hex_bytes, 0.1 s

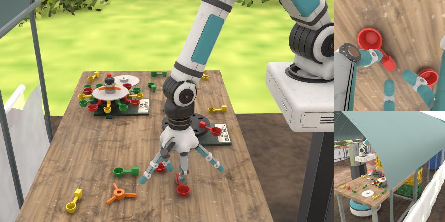R 30 678 946, 0 100 0, -23 0 97, 43, tips 0 -30 146, 111 -36 131, 17 24 146, -17 23 147, -113 -37 129. Base. Camera 722, 0 46 89, 100 1 0

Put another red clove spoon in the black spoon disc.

800800800800800800BC480080E8008008008007F37EF80280D7F6803800800800800800800
